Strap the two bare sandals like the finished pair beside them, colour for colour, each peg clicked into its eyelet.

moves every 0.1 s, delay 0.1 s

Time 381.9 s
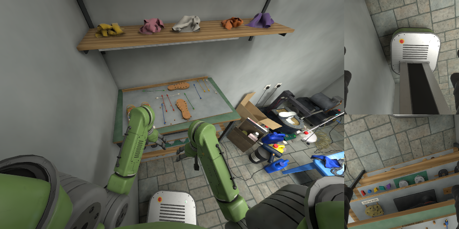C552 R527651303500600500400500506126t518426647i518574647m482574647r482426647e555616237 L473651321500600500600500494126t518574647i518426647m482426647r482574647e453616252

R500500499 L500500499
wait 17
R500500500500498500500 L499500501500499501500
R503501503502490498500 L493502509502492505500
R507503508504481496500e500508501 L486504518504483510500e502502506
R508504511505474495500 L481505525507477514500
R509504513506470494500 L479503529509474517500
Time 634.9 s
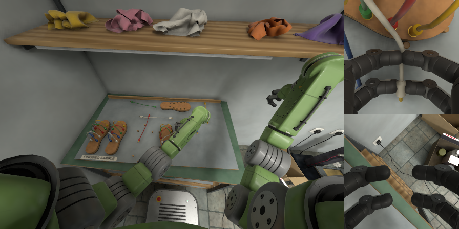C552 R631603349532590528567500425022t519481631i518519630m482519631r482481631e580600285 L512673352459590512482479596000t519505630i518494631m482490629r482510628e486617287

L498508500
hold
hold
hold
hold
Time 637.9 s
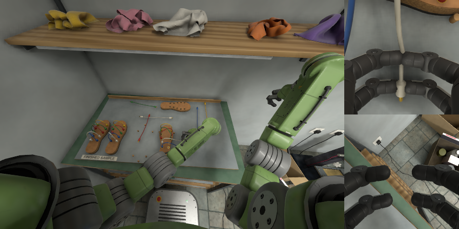C552 R631603349532590528567500425022t519481631i518519630m482519631r482481631e580600286 L521677336455589509502491600000t518505630i518495631m482490629r482510628e490617281

hold
L499499498
hold
hold
hold
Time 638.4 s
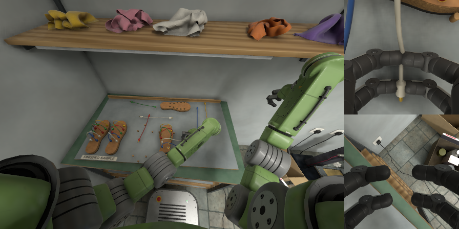C552 R631603349532590528567500425022t519481631i518519630m482519631r482481631e580600286 L521677336455589509502491600000t518505630i518495631m482490629r482510628e490617281

Lt501477479i500534464m500534470r500467472
Lt501488489i500521481m500522485r500479486
Lt500505498i500498496m500502498r500499499
Lt500513501i500487500m500492502r500508503
Lt500514502i500484501m500491501r500509503
Lt500512502i500485501m500491501r500509502
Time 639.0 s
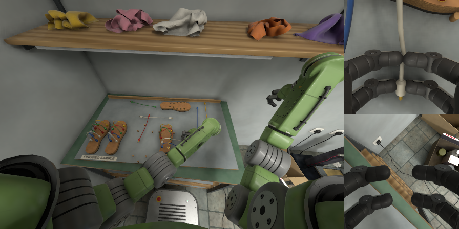C552 R631603349532590528567500425022t519481631i518519630m482519631r482481631e579600286 L521677336455589509502491600003t518511629i518492629m482487630r482512629e490617281

Lt500504500i500494500m500496500r500505500
Lt500499500i500499500m500499500r500501500
Li500502501m500502500
Li500502500
Lr500499500
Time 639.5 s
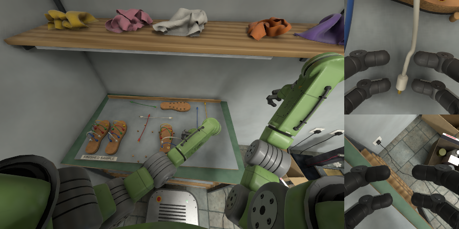C552 R631603349532590528567500425022t519481631i518519630m482519631r482481631e579600286 L521677336455589509502491600023t518519631i518480631m482481631r482519631e490617281

Li500501500
hold
R501498499502499500500 L499498499
R506498499506495497500 L501496499
R514497498511490493500 L504490498
R523497496517486489500 L508482498
R528496495520484486500e514539479 L510473495500501500500
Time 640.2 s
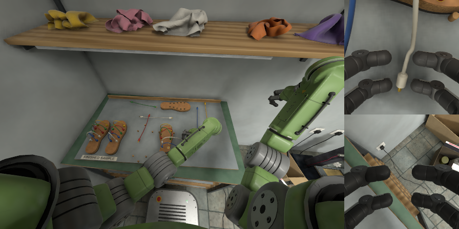C552 R634602349533586538572503430022t519481631i518519630m482519631r482481631e582605284 L522675335455589509502491600021t518519631i518481631m482482631r482519631e491616281

R527496495520484484500 L512465490500504501500
R520495497518487485500 L513461483500507503500
R511495497513491489500 L512461475501510504500
R505497498508494493500 L509472468501513506500
R501498499504497496500 L505491464501514507500
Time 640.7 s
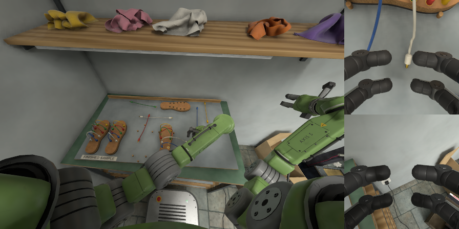C552 R646600349538561569587502450022t519481631i518519630m482519631r482481631e585622274 L528658329453587514511490599021t518519631i518481631m482482631r482519631e493604278

L498511469500514507500
L490528481500511506500
L486532492500507504500
L487525498
L492513501
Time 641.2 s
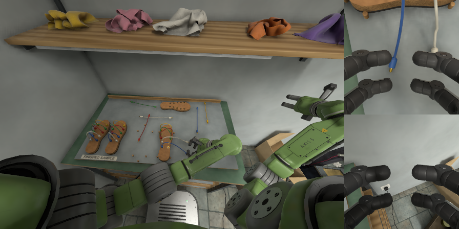C552 R647600349538557572588500453022t519481631i518519630m482519631r482481631e585623273 L527663318448582525533492594021t518519631i518481631m482482631r482519631e489608269

hold
hold
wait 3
R499499499
hold
hold
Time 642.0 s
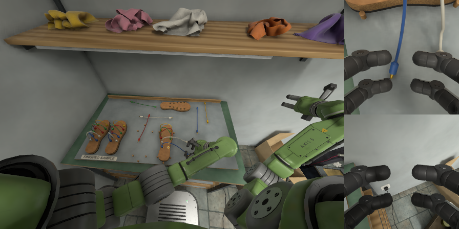C552 R647600349538558572588500453022t519481631i518519630m482519631r482481631e585623273 L525667318448582526533492594021t518519631i518481631m482482631r482519631e488611268

R499499499 L497501499499504499500e495500498
L495503498499508497500
L491506497498513495500
L489508498498516494500
L488511499498515494500
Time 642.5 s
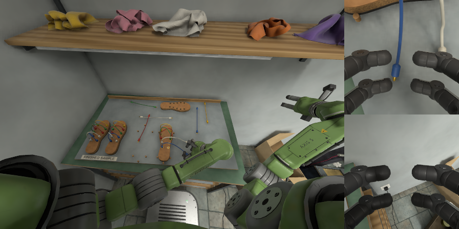C552 R647600349538558572588500453022t519481631i518519630m482519631r482481631e585624273 L523669318456585530546492589021t518519631i518481631m482482631r482519631e483614266

L490512501498512496500
L492512502499507498500
L495511503
L496508502
L497506501
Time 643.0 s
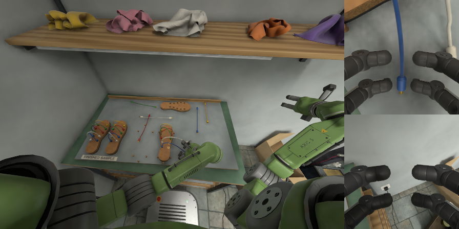C552 R647600349538558572588500453022t519481631i518519630m482519631r482481631e585624273 L520675319465587534557491581021t518519631i518481631m482482631r482519631e473620262

hold
L498500500
hold
Lt500495500i500505500m500505500r500495500
hold
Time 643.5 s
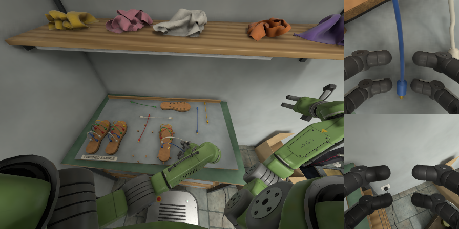C552 R647600349539558572588500453022t519481631i518519630m482519631r482481631e585624273 L519677320465587534557491581021t518519631i518482631m482482631r482519631e473621262

Li500505500m500505500r500495500
Lt500497500i500505500m500505500r500495500
Lt500497500i500505500m500505500r500495500
Lt500497500i500505500m500502500r500498500
Lt500496499i500505499m500500499r500500499
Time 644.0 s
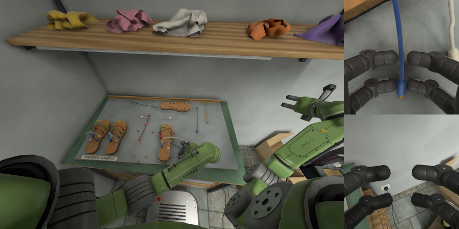C552 R647600349538558572588500453022t519481631i518519630m482519631r482481631e585624273 L519677320465587534557491581007t518512631i518489631m482488632r482513632e473621262

Lt500496500i500505500
Lt500496500i500505500m500500499
Lt500496500i500505500
Lt500495499i500507499
Lt500494495i500510493m500509495r500491495
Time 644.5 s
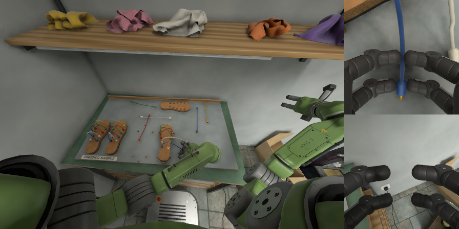C552 R647600349538558572588500453022t519481631i518519630m482519631r482481631e585624273 L519677320465587534557491581001t518509632i518492632m482487631r482514631e473621262

Lt500483486i500525479m500524483r500475483
Lt500475476i500534463m500534469r500466469
Lt500474475i500536460m500535466r500465466
Lt501476478i500534464m500535468r500466468
Lt501477480i500533467m500534470
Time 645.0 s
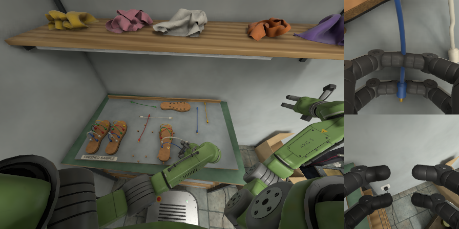C552 R647600349538558572588500453022t519481631i518519630m482519631r482481631e585624273 L519677320465587534557491581000t517505628i518497628m482491627r482511628e473621262

Lt501477480r500465469
Lt500477481
L498497499501500501500i500533466
L496492500503501503500t500478480
L493483502508504507500t500478479i500534465
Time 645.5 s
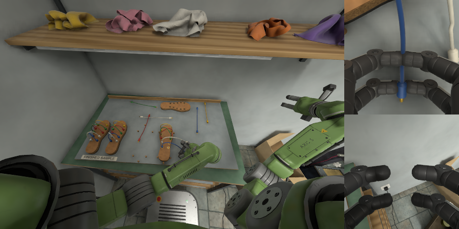C552 R647600349538558572588500453022t519481631i518519630m482519631r482481631e585624273 L519676320464587535558491581000t519504629i518495629m482491627r482511628e473621262

L488475504513507513500
L482471506518509517500
L477472507521511521500e490501489
L475478509522511522500
L476485510521511521500
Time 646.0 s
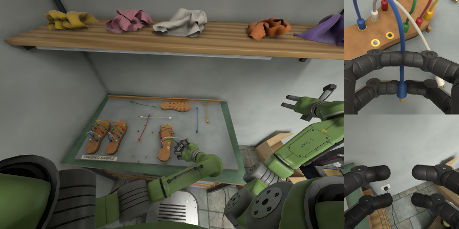C552 R647600349538558572588500453022t519481631i518519630m482519631r482481631e585623273 L511662324452562562572488568000t519504629i518495629m482491627r482511628e470618258

L477492510520511520500
L478498509520510520500
L479502510519510519500
L481505512517510518500
L483506514513508514500
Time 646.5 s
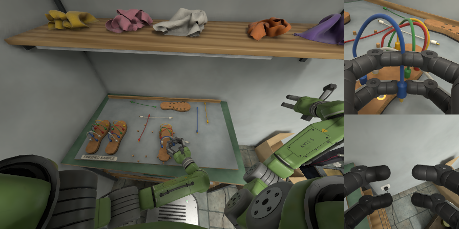C552 R647600349538558572588500453022t519481631i518519630m482519631r482481631e586623273 L500659330451519585586495550000t519504629i518495629m482491627r482511628e461623254

L487506514508505509500
L490505512504502504500
L494505507
L497503503
hold
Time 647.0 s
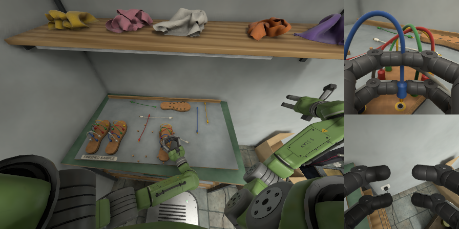C552 R647600349538558572588500453022t519481631i518519630m482519631r482481631e586623273 L495661336455504589589500545000t519504629i518496629m482491627r482511628e458627253

hold
hold
L499502499501500500500
L498504499502500500500
L498506498502500501500
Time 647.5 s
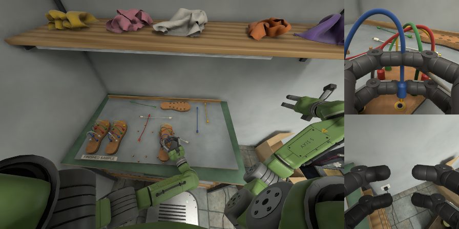C552 R647600349539558572588500453022t519481631i518519630m482519631r482481631e586624273 L495662337455503589589500545000t519504629i518496629m482491627r482511628e458627254

L498508498502500501500
L499510499
L498512499
L497514499
L497514499
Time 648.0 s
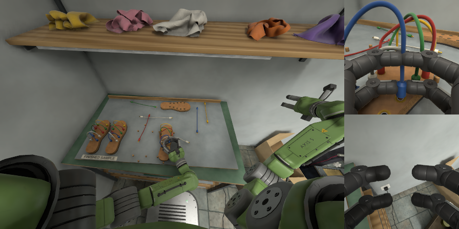C551 R647600349539557572588500453022t519481631i518519630m482519631r482481631e586624274 L495665337455501589589500545000t519504629i518496629m482490627r482510628e460629255

L497513500
L497511500
L497511500
hold
hold
L497505500t499480481i500532469m500532474r500468473
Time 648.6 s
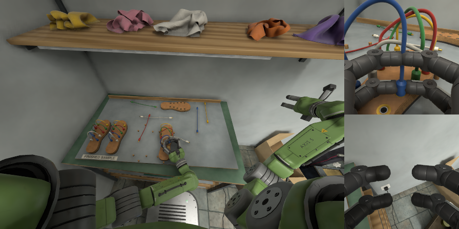C551 R648600350539557572588500453022t519481631i518519630m482519631r482481631e586624274 L496667337456501590590499544000t519504629i518496629m482490628r482510628e461630256

L497501500t499492492i500517486m500519489r500481488
L497500501t500508500i500495499m500499500r500500499
Lt500513502i500486502m500492503r500508502
Lt500514502i500483502m500491502r500509501
L497501500501500500500t500513503i500483502m500490503r500509502
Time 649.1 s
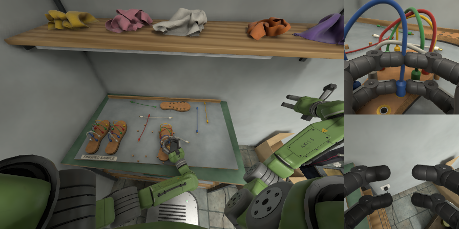C552 R647600349538558572588500453022t519481631i518519630m482519631r482481631e585623273 L495666336455502589589500545000t518510628i518493628m482488628r482512629e460629254

Lt501504500i500487501m500492502r500504501
Lt501499500i500494501m500493502r500500501
Li500502500m500493502r500499500
Lt500498500i500505500
hold
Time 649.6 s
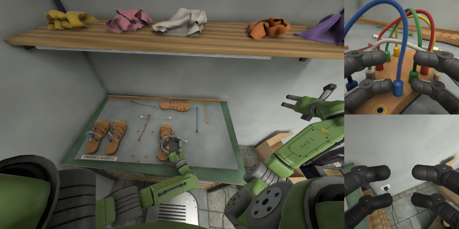C552 R647600349538558572588500453022t519481631i518519630m482519631r482481631e585623273 L495667336455501589589500545027t519519631i518477631m482483630r482519631e460629254

Lm500493503
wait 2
Lm500493502
Lm500493502
L498500495
L500499491
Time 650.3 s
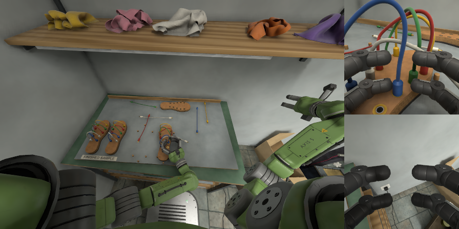C552 R647600349538558572588500453022t519481631i518519630m482519631r482481631e585623273 L495666336455501589589499545021t519518630i518481630m482482631r482519631e460629254

L503494486
L506489482
L510480480499500500500m500499500
L513473480497499499500m500504499
Re500501500 L519470486492495495500m500506498e512482502
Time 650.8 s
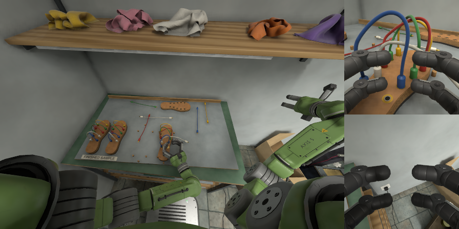C552 R647600349539558572588500453022t519481631i518519630m482519631r482481631e586623273 L498662329455501589590500545021t519518630i518481630m482476632r482519631e460628253

L524472494487491491500
L529477503483485484500
R499500499 L532483509480480479500
L534490513480477475500
L532497514482476474500
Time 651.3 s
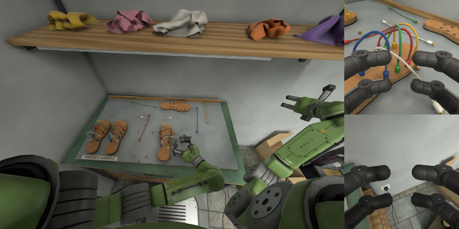C552 R648601349539558572588500453022t519481631i518519630m482519631r482481631e586624273 L511652327443532575578495562021t519518630i518481630m482481631r482519631e474619258

L527504514484476476500
L524508514486475477500
L521515513487473480500
L517520511487473483500e527485539
Re502500501 L507524509489478488500e516494532
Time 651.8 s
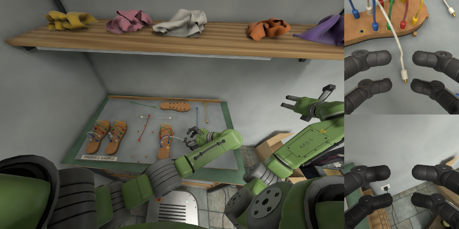C552 R647601349539558572588500453022t519481631i518519630m482519631r482481631e585624273 L525656333439572532539492592021t519518630i518481630m482481631r482519631e496608275

Re501499501 L497526506493484493500e505504522
Re500498500 L492522503496491496500e499508511
L491514500499497498500e496506504
L493507499
hold
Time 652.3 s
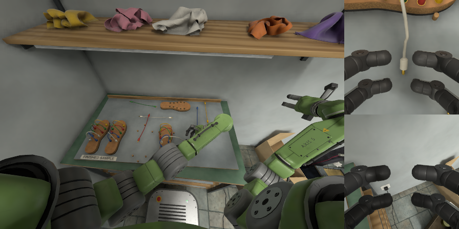C552 R647599349538558572588500453022t519481631i518519630m482519631r482481631e585623272 L525666335443582508513500599021t519518630i518481630m482481631r482519631e499607285

hold
hold
Re497496499 L496503501500500498500
L492506502499500495500
L487510503499501493500
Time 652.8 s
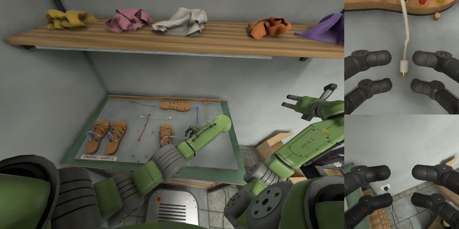C552 R647600349538558572588500453022t519481631i518519630m482519631r482481631e585623272 L524668336444582508514500599021t519518630i518481630m482481631r482519631e498608285

L485513504499501492500
L487513503
L491511502500500497500
L495508500
L496506499
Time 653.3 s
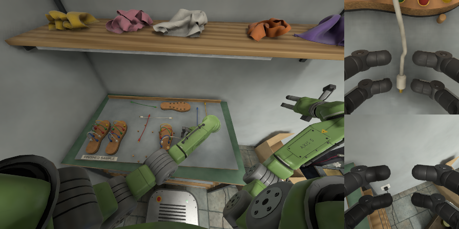C552 R647600349539558572588500453022t519481631i518519630m482519631r482481631e585623272 L519675338452588507515500599021t519518630i518481630m482481631r482519631e491616283

hold
hold
hold
Lt500496500i500505500m500505500r500495500
hold
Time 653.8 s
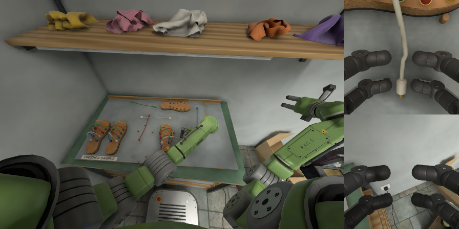C552 R647600349539558572588500453022t519481631i518519630m482519631r482481631e585623272 L518677338453588507515500599021t519518630i518481630m482481631r482519631e490618283

Li500505500m500505500r500495500
Lt500497500i500505500m500505500r500495500
Lt500497500i500505500m500505500r500495500
Lt500497500i500505500m500505500r500495500
Lt500496500i500505500m500500499r500500499
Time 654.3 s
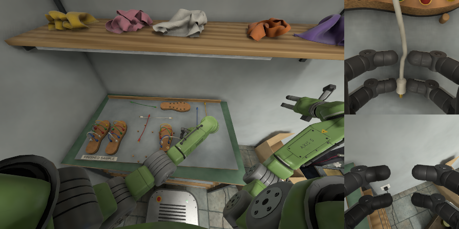C552 R647601349538558572588500453022t519481631i518519630m482519631r482481631e584623272 L518677338453588507515500599008t519513631i518489630m482488631r482513631e490618283

Lt500496500i500505500
Lt500496500i500505500
Lt500496500i500505500
Lt500495499i500506499
Lt500495496i500509494m500507496r500492496
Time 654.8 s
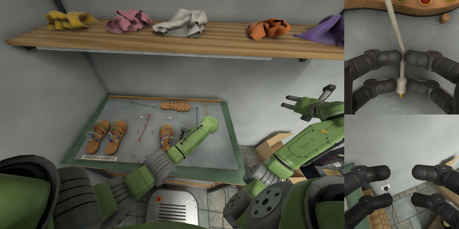C552 R647601349538558572588500453022t519481631i518519630m482519631r482481631e584623272 L518677338453588507515500599001t519509632i518492632m482487630r482513630e490618283

Lt500484487i500524480m500523485r500477485
Lt500476478i500534464m500533471r500467471
Lt499474475i500537459m500535466r500465466
hold
Lt499475477i500536461m500534468r500465467
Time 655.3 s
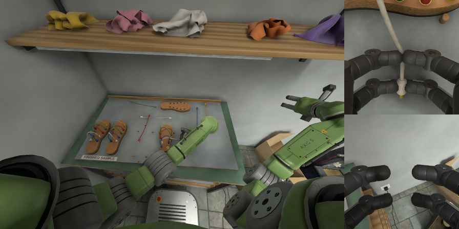C552 R647601349538558572588500453022t519481631i518519630m482519631r482481631e584623272 L518677338453588507515500599000t520507630i518493631m482490629r482511629e490618283

Lt498475477i500538460m500535467r500464467
hold
L498496499501501501500t498474477r500464466
L497489498502504503500t498474477i500539459m500537465r500463465
L495479495505509506500t497474477i500540459
L491469491508514510500m500537464r500463464
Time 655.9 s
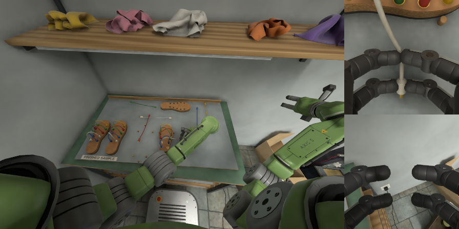C552 R647601349538558572588500453022t519481631i518519630m482519631r482481631e584623272 L518675338451587509517499599000t521505629i518492631m482490630r482511630e489617282

L487463488511517514500t497474475i500540457m500537463r500462463
L484462486512520517500
L481466484514521519500t497476477
L479472483515522521500
L477480481516523523500
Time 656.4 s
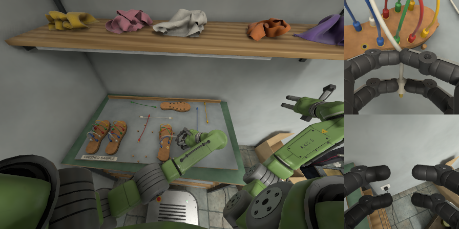C552 R647601349538558572588500453022t519481631i518519630m482519631r482481631e584623272 L511657333441569542548489587000t521504629i518493632m482490630r482511631e482613268

Re500499500 L475486480518524525500t496474473i500540454e459517469
L475494481520523525500t496473473m500539462r500461462
L476502483521521525500
L479510489519517522500m500539461r500461461
L483518497515513517500
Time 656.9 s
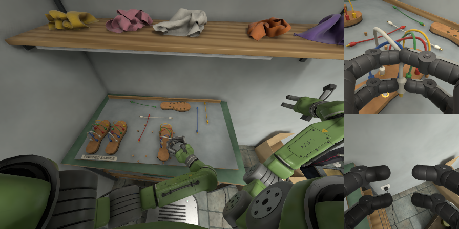C552 R647600349538558572588500453022t519481631i518519630m482519631r482481631e585623272 L500650325446524581582493556000t522503629i518493633m482490631r482511631e461620254

L487523504509508510500r500461460
L490525508t496475475
L493521508501501501500
L496514505
L497508502
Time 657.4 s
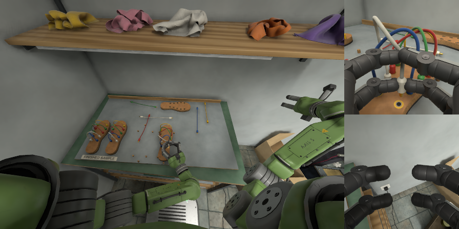C552 R648600349538558572588500453022t519481631i518519630m482519631r482481631e585623272 L495659327455503589589500545000t522503630i518493633m482490631r482511631e455626252

hold
hold
hold
L498501499
L498504499
L497507498
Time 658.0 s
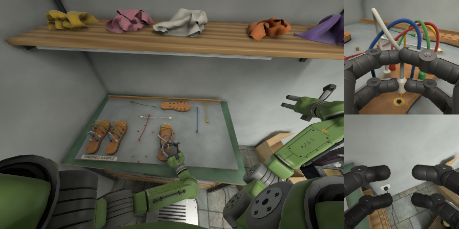C552 R648600349538558572588500453022t519481631i518519630m482519631r482481631e585623272 L494662328455504589589500545000t522504630i518493633m482490631r482511631e455627252

L498508498
L498510498
L499510498
L498512499
L498511499
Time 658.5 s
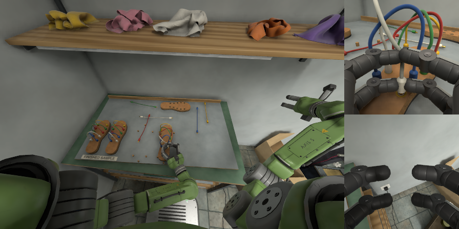C552 R648600349539558572588500453022t519481631i518519630m482519631r482481631e585623273 L494666328455503589590500545000t522504630i518493633m482490632r482510631e456628253

L498509499
L498510500
L498511500m500539459
hold
L497510500
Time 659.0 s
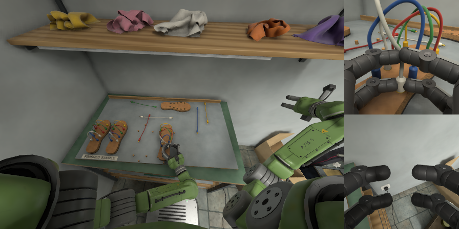C551 R648600349539557572588500453022t519481631i518519630m482519631r482481631e585623273 L495667329456503590590499544000t522504630i518493633m482490632r482510632e458629254

hold
L497509500t496474475i500540456m500539461r500462462
L497505500t496475477i500539458m500538463r500463464
L497501500499499500500t496476477i500539459m500537464r500464465
L498500500i500538459m500536465r500464466
Lt496477475i500538459m500535468r500465468
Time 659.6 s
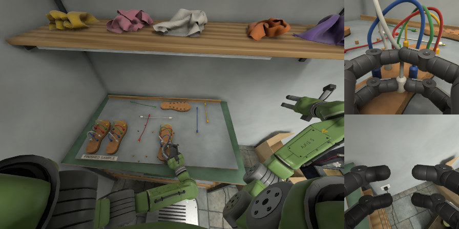C552 R648600349538557572588500453022t519481631i518519630m482519631r482481631e585623273 L494667328455503589590500545000t522503633i518493636m482490632r482510632e457629253

Lt497479479i500534466m500532474r500469474
L498500499t497481483i500530473m500528480r500473480
Lt497485486i500525479m500523485r500477485
L498500500t497489490i500520485m500517490r500483490
Lt498491492i500517488m500514492r500486492
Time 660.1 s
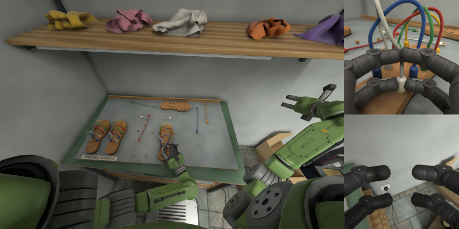C552 R647600349538558572588500453022t519481631i518519630m482519631r482481631e585623273 L494667328455504589589500545000t521504634i518493636m482490632r482510632e456629253

Lt498497494i500510491m500508495r500491495
Lt498508496i500496494m500497497r500502497
Lt498515497i500487495m500490498r500509498
Lt498515498i500485496m500489498r500511498
Lt499513500i500488500m500490500r500510500
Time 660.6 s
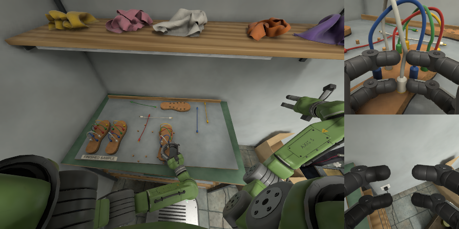C552 R647600349538558572588500453022t519481631i518519630m482519631r482481631e585623272 L494667328455504589589500545012t519515630i518487630m482485630r482515630e456629252

Lt499505500m500496500r500505500
Lt500500501r500501500
Lt500498500r500499500
hold
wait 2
L501499496
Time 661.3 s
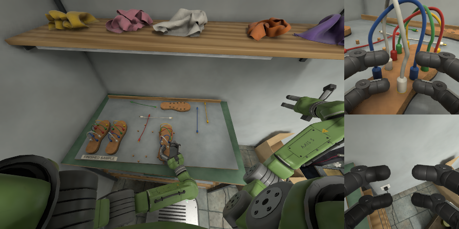C552 R647600349538558572588500453022t519481631i518519630m482519631r482481631e585623272 L494667328455504589589500545027t518521630i518479630m482479630r482521630e457629252

L503497491
L507493485
L508488481
L509481480501500499500
L506474483502500497500
